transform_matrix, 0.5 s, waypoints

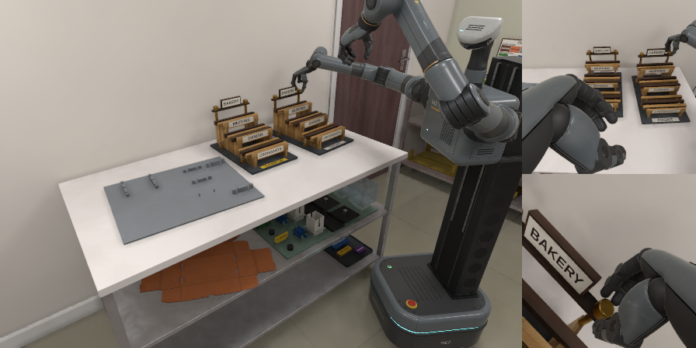R 512 -771 217, 3 -3 -100, 73 -69 4, 29, tips 16 24 123, 26 70 125, 6 70 125, -13 42 60. L 467 -4 522, -40 -34 -85, -76 64 10, 29, tips 17 -24 123, 26 -70 125, 6 -70 124, -15 -70 121. Base. Camera 884 1125 728, -6 -87 -48, -100 9 -3
right matrix: 0.686 0.728 0.027 0.512 0.728 -0.685 -0.028 -0.771 -0.002 0.038 -0.999 0.217; gripper: 0.029; thumb: 0.016 0.024 0.123; index: 0.026 0.070 0.125; middle: 0.006 0.070 0.125; ring: -0.013 0.042 0.060
left matrix: -0.510 -0.761 -0.401 0.467 -0.687 0.641 -0.342 -0.004 0.517 0.101 -0.850 0.522; gripper: 0.029; thumb: 0.017 -0.024 0.123; index: 0.026 -0.070 0.125; middle: 0.006 -0.070 0.124; ring: -0.015 -0.070 0.121
base: 0.000 0.000 0.000

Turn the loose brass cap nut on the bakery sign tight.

right matrix: 0.685 0.728 0.027 0.513 0.728 -0.685 -0.028 -0.770 -0.001 0.039 -0.999 0.218; thumb: 0.017 0.024 0.123; index: 0.026 0.069 0.125; ring: -0.013 0.041 0.065
left matrix: -0.510 -0.761 -0.401 0.467 -0.687 0.641 -0.342 -0.003 0.517 0.101 -0.850 0.522; index: 0.025 -0.069 0.125; ring: -0.014 -0.071 0.121
base: 0.000 0.000 0.001
